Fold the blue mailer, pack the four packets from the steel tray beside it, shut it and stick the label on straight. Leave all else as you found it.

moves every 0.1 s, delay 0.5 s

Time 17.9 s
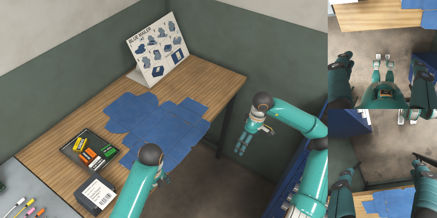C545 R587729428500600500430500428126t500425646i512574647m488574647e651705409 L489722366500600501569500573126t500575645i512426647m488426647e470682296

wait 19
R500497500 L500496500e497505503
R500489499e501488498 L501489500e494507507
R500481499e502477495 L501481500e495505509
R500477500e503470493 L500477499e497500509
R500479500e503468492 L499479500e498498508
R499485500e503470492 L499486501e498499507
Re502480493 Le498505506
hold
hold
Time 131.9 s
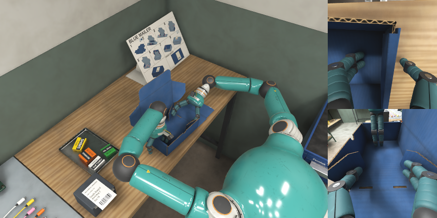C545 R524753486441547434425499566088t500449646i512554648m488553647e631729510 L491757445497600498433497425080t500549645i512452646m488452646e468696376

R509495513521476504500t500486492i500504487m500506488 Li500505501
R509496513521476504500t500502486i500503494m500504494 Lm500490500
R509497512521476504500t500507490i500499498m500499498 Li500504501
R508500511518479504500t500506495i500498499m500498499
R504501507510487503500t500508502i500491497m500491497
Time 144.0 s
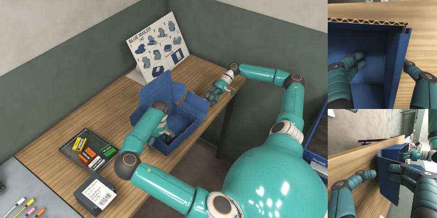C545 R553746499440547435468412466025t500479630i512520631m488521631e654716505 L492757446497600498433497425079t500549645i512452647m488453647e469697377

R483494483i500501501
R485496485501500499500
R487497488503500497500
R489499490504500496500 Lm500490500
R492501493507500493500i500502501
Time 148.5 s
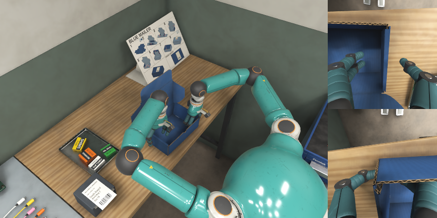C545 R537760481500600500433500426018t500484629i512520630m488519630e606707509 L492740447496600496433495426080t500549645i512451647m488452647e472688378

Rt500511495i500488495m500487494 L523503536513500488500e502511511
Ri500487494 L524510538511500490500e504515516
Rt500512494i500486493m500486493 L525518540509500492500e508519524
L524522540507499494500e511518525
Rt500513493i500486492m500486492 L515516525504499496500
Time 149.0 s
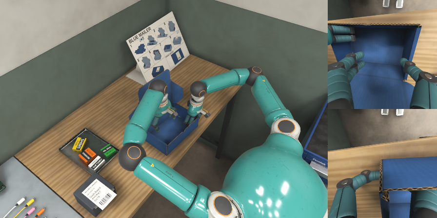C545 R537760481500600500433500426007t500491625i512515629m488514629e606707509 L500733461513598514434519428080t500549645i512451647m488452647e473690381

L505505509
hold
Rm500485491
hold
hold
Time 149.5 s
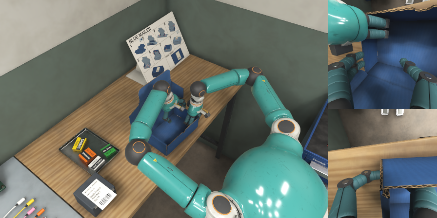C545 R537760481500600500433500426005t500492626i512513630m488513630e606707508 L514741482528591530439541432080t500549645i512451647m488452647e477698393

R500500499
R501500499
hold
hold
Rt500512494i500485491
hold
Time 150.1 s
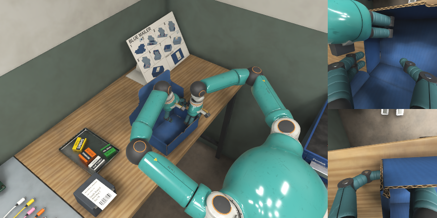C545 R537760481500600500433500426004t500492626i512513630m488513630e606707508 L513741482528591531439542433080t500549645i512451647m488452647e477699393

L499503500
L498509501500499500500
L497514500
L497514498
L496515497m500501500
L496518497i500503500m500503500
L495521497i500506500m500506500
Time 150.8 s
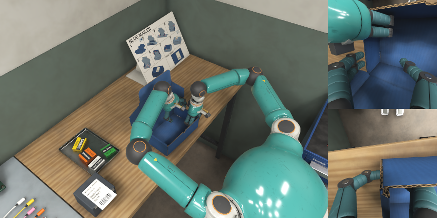C545 R537760481500600500433500426004t500492627i512513630m488513630e606707509 L513742482528591531439542433080t500549645i512451647m488452647e477699393

R499498500t500514493i500485490m500484490 L495524496i500510501m500510501
L495524497i500514502m500514502
L496522498i500519502m500518502
Li500523503m500522503
Li500526502m500525503
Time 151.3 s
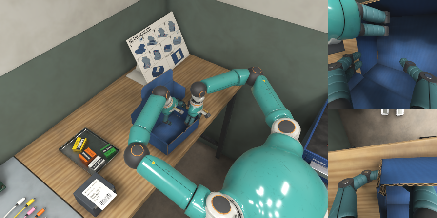C545 R537761481500600500433500426004t500491628i512512630m488512630e606707509 L512746481530589534440545434088t500549645i512443646m488444645e474703390

Li500529502m500528503
Li500531501m500530502
Li500532501m500531502
Li500532500m500531501
Rt500508495i500491494m500490494 Li500533500m500531500
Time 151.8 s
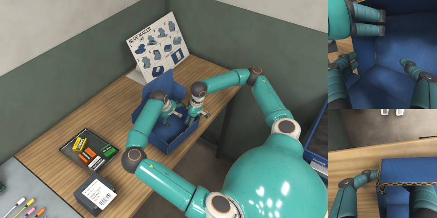C545 R537761481500600500432500426004t500491629i512512630m488512631e606707509 L511747480531588536441548435093t500549645i512438644m488438644e473705388

Rt500501500i500499500m500499500 Li500533499m500532500
Rt500498500i500501500m500501500 Li500534499m500533500
Rt500497500i500503499m500502499 Li500534498m500533499
Rt500496500i500503499m500503499 Li500534497m500532498
Ri500503499m500503499 Lm500532498
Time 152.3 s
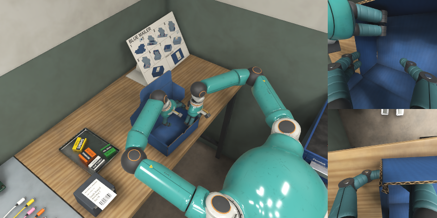C545 R537761481500600500433500426004t500492629i512512630m488512631e606707509 L512746481532587537441549436087t500549645i512444646m488444646e472704388

Ri500502500m500503500 Li500533497m500532498
Rt500497500i500500501m500501500 Li500533497
Rt500497500i500499500 Li500533496m500532497
Rt500497500i500499500m500499499 Li500534496m500532497
Lm500533497
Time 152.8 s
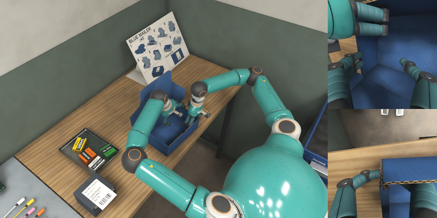C545 R538760481500600500433500426011t500488629i512516630m488515631e606707509 L512746481532587537441549436082t500549645i512449646m488449646e473704389

Li500534496
hold
Li500534496
Lm500533497
R497501502 Li500535496
Lm500533496
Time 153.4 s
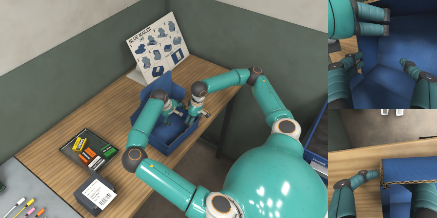C545 R538760481500600500433500426016t500483629i512516631m488516630e606707509 L512746481532587537441549436081t500549645i512451646m488451647e473704389

hold
Lm500533496
hold
Rt500497500i500502500m500502500 Lt500499500i500526498m500525498
Rt500489501i500511500m500511500 L495517497t500492494i500517491m500517491
R498500501t500482503i500519505m500519505 L497507499t500489490i500514490m500514490
R498499501t500481510i500525516m500525516e499499500 L499495501493499505500t500490490i500511488m500515490e511485512
R499498500t500478515i500520514m500520514e500499500 L503477504t500488489i500506491m500513490
R501497499t500484512e500499500 L498472490t500491492i500502493m500503493
R501500499i500512504m500509504e500499500 L489471473498500502500i500502497m500503496
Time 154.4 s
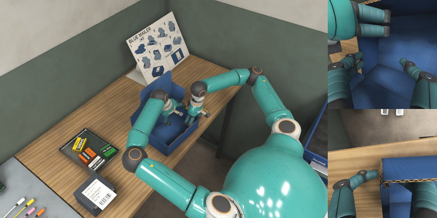C545 R537760481500600500433500426022t500480629i512519631m488519630e605707508 L512746481532588536441548435077t500547645i512455645m488450645e473704389

Ri500511503m500507503 L484473460498500502500i500502499m500502498
R500501499i500511502m500506502 L488476454498501502500t500500504i500505499m500502499
R500501500t500499500i500509501m500504501 L487479453498503505500t500508507i500502500
R500500500 L483482456500506509500t500502500m500501500
L475485458503510515500t500499497e491488461
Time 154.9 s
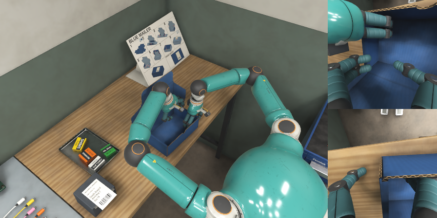C545 R537758481500600500433500426072t500453644i512541645m488544645e605706508 L511738478527591531440541432043t500530630i512470631m488470631e475698391

R500499500i500500499m500498500 L468489461505514519500t500495496e493489459
R500498500i500496499m500497499 L464490463506517522500t500496498i500504499m500504499e494492457
R500498500i500495500 L463491464506518523500t500498499i500499500m500501500e495497455
R500498500 L461493470507517523500i500499500e497500456
R500499500i500498500 L460496478506516522500
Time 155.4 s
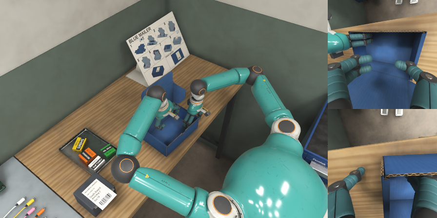C545 R537758481500600500433500426084t500451646i512553647m488551648e606706508 L501726452516594530429532438043t500532631i512472631m488471630e467690367

R498497500 L459500493506515520500
R496497501501500499500 L458506508505514518500m500499500
R489494502503499497500 L456509519505513517500
R483491502504499496500 L456510524505512516500
R485492501504499497500 L470508518504508511500
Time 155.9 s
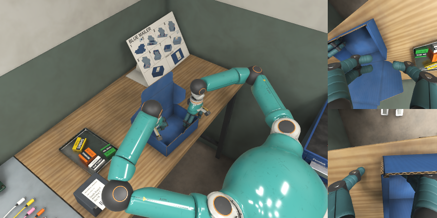C545 R537757481500600500433500426081t500451646i512548647m488548647e605705508 L480721435487590541406502466039t500529629i512472631m488473630e465688343

L488504508
hold
hold
hold
hold
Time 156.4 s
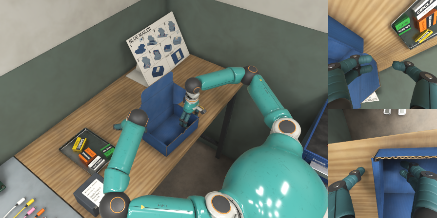C545 R531753482504600505434506425081t500450646i512548647m488548647e597703506 L458725443472581552404476486040t500529629i512472631m488472630e463694340

hold
R501500499
hold
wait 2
R500505499 L509500509501498498500e501495509
R500510498 L519500517501496497500
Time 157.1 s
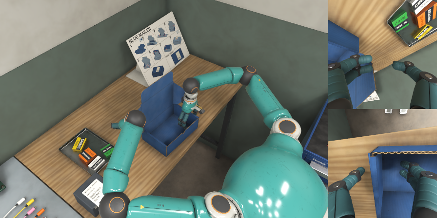C545 R531753482504600505434507425081t500450646i512548647m488548647e597703506 L458725443472580553404475487040t500529629i512472631m488472630e463694340

R500513497499501500500 L524500521502495496500
R499512497 L523500521502494496500
R499507498 L519499515503491494500
L514498509504487492500
L509499504505486491500
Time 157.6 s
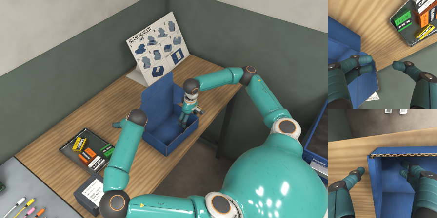C545 R531755481505600505434507425081t500450646i512548647m488548647e597704506 L461725447472580553404477484040t500529629i512472631m488472630e463693344

R500503500501500499500 L505499501505486491500
Ri500502500 L504499500505484489500
Rm500502500 L505499500505483488500
Ri500503501 L506499500506482488500
Rm500503500 L507500499506482488500
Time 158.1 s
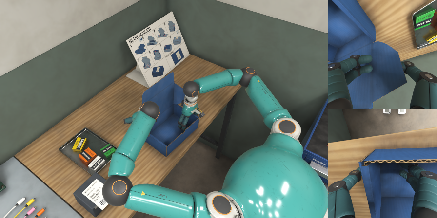C545 R531757480504600504433506426079t500450646i512547646m488547646e597706506 L470724454472580553406489467040t500529629i512472631m488472630e464692353

Ri500504501 L508500499506482488500t500499500e501497501
L509500500506482489500m500500501e501497502
Rm500500501 L511501502506481488500e501498505
Ri500505500m500499500 L512502504506481488500t500498500
L513502506506482488500
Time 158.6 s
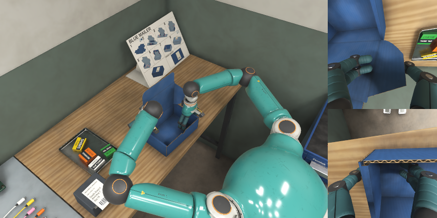C545 R531757480504600504433506426079t500450646i512546646m488547646e597706506 L473723453472580553421512440041t500530629i512472631m488472630e464693354

Ri500506500 L514502508506482488500t500497500
Rm500498500 L515504513506482488500
Ri500507500 L516505516506483489500
L510504512503489493500
Lm500500499
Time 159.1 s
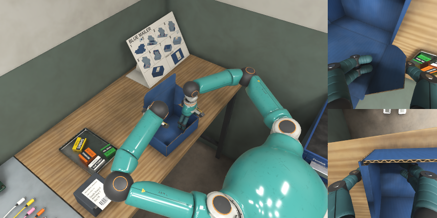C545 R531757480504600504433506426080t500450646i512546647m488549647e597705506 L478724454472580553450534421041t500530630i512472631m488472631e464692356

L500500501
Ri500507501
hold
L502500499t500499499
Ri500507500 L513499487500503502500
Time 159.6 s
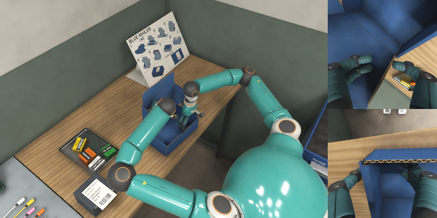C545 R531757481504600504433506426080t500451646i512547646m488549646e597705506 L485725460472581552479548415039t500529630i512472631m488472631e466692364

R500502500 L523497474498506503500e500491486
R500494500i500507500m500501500 L521496465496507502500
R500483500i500507500 L514497461493507501500
R499465500i500499500e497480495 L507497458491508499500t500501500
R501453500i500495500e498475494 L502497456490508498500
R507452499e505470494 L500496456490508498500
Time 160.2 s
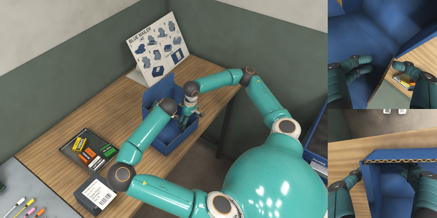C545 R531757481504600504433506426080t500451646i512547647m488548647e597705506 L487725457472580553477548415039t500528630i512472631m488472630e466692364

R515459498e512470495 L500497456490508498500
R528469497500501500500i500498500e524478500 L501496457490508498500
R540480495499501500500e535487504 L501497457489508498500
R548486494499501501500e543494506 L501497457489508498500
R551489493499501501500e546498505 L501496457490508498500
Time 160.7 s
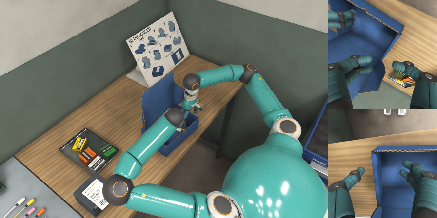C545 R531742480504600505433506426082t500451646i512551647m488548647e597695504 L494723434480587545463536414039t500529629i512472631m488472630e465688346

R552490493e548497502 L500496456490508498500
R552491493498501500500e549497498 L501497456489508498500
R552490493e551498495 L501497457489508498500
R552490494498501500500e552499491 L501497457489508498500
R552490494 L500497457490508498500
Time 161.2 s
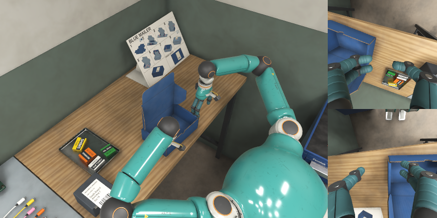C545 R548729478503600504432505427081t500450646i512548647m488548647e611689505 L495722412488594532452523415039t500529629i512472631m488472630e467688331

R553490493499501500500 L500497456490508498500
R552489493499501501500 L501497456489508498500
R548490494 L501497460490508498500
R530495496 L501498476494505499500
R511498499
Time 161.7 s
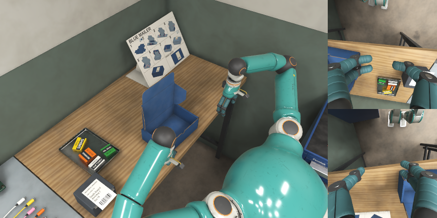C545 R579723474501600501431502428081t500450646i512548647m488548647e645688502 L496720385495599514439508421039t500529629i512472631m488472630e473689311

R500500501499500499500 L499500500
hold
L500500500
hold
R500499500
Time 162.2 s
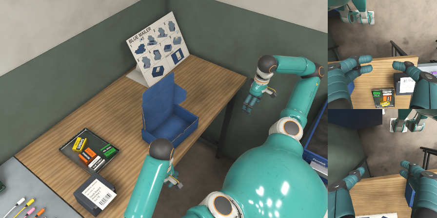C545 R601719471499600500430500428081t500450646i512548647m488548647e664690494 L497719367499600500430500429039t500529629i512472631m488472630e479691302

hold
hold
hold
Lt500502502i500498502m500498502
Lt500510510i500488510m500488511
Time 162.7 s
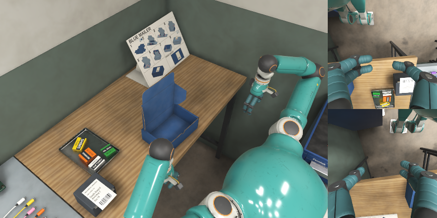C545 R601719471500600500430500428081t500450646i512548647m488548647e665690494 L497719367499600500430499429039t500529629i512472631m488472630e479691302

Lt500528517i500472516m500472517
Lt500535515i500465514m500465514
Lt500532507i500470507m500470507
Lt500520500
Lt500511498i500490499m500490499
Lm500495499
hold
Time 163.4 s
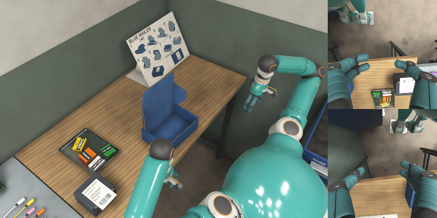C545 R601718471500600500430500428081t500450646i512548647m488548647e664690494 L497719367499600500430499429063t500539639i512460641m488460641e479691302

hold
B504502496
B515507486
B529513472
L495502502499500499500 B541518461
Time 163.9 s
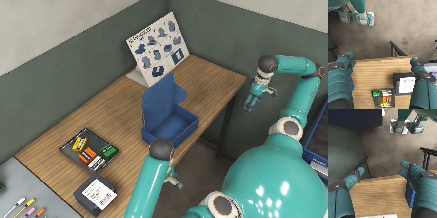C545 R601718471500600500430500428081t500450646i512548647m488548647e664690494 L497719367499600500430499429126t500574646i512427647m488428647e479691302

B546520456
B544519458
R502500500 B534515467
B519509481
hold
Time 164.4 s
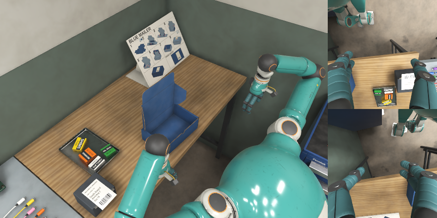C545 R600718473500600500427500431081t500450646i512548647m488548647e663690493 L492718373499600500427499432126t500575645i512426647m488427647e470691309

hold
hold
hold
hold
L500500500
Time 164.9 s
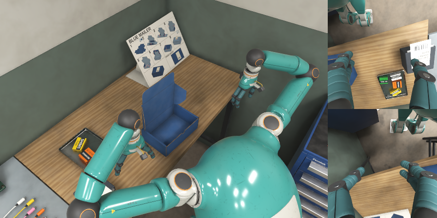C545 R591718481500600499419500441081t500450646i512548647m488548647e659690492 L471719397500600499419499442126t500575645i512426647m488427647e442691336

hold
hold
hold
L483503513t500495501i500504500m500504500
L466506526t500487501i500512500m500511500
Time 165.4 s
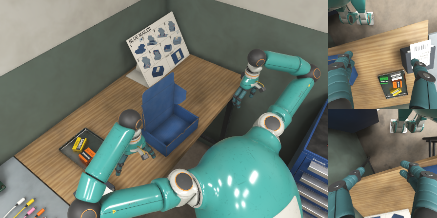C545 R592718480500600500419500441081t500450646i512548647m488548647e659690492 L472719395499600499419499442126t500575645i512426647m488427647e443691335

L459508531t500488500m500511500
L458507531t500490499i500511499m500510499
L458507531501500500500t500494499i500511499m500510499
L459507531t500495500i500511500m500511500
L458507531t500495500i500505500m500505500
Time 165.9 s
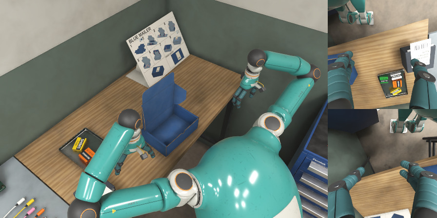C545 R592718480500600500419500441081t500450646i512548647m488548647e659690492 L467719399499600499419499442126t500572646i512429647m488429647e441691337

L458507531t500494500i500504500m500505500e493502525
L458507531t500501500i500504500m500503500
L458507531501500501500t500490501i500513500m500513500
L459508531t500497500i500501500m500501500
L459507531t500490500i500505500m500506500
